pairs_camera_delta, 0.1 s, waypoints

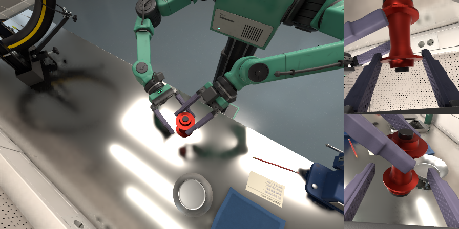R 33 29 536, 60 79 -11, -79 56 -26, 80. L 37 23 495, -71 62 35, 47 78 -42, 60. Camera 1574, -3 -47 -88

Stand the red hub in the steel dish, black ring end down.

R: position x=-31 y=-42 z=+5 rotation rx=-0.2 ry=-0.1 rz=+0.0 | L: position x=+9 y=+22 z=-12 rotation rx=-0.2 ry=-0.1 rz=+0.1 grip=-10
